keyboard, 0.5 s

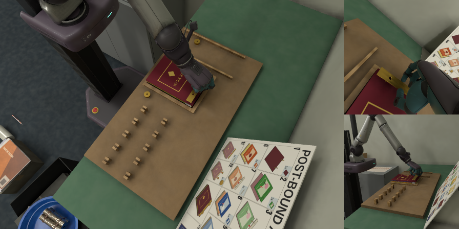R 76 639 345, 0 100 0, 84 0 -54, 9, tips 18 30 107, 18 63 108, 6 45 65, -10 42 58, -22 41 52. Base. Camera 702, -4 94 34, 100 4 0

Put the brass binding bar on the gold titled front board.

> f6 s1 k4 j2 x9
